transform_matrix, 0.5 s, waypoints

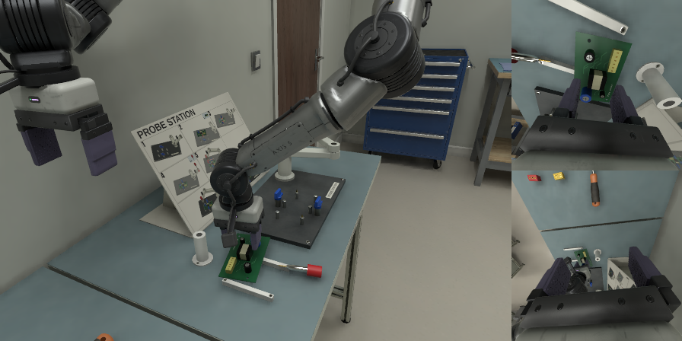R 563 -162 346, 0 0 -100, 0 -100 0, 94. L 323 -33 65, -13 1 -99, 9 -100 -3, 50. Base. Camera 857 232 523, -83 -35 -44, -37 93 -4
right matrix: 1.000 0.000 0.001 0.563 0.000 -1.000 0.000 -0.162 0.001 0.000 -1.000 0.346; gripper: 0.094
left matrix: 0.988 0.092 -0.127 0.323 0.095 -0.995 0.015 -0.033 -0.125 -0.026 -0.992 0.065; gripper: 0.050
base: 0.000 0.000 0.000

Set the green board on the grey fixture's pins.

right matrix: 1.000 0.000 0.000 0.562 0.000 -1.000 0.000 -0.163 0.000 0.000 -1.000 0.345
left matrix: 0.983 0.088 -0.162 0.318 0.090 -0.996 0.009 -0.034 -0.160 -0.024 -0.987 0.033
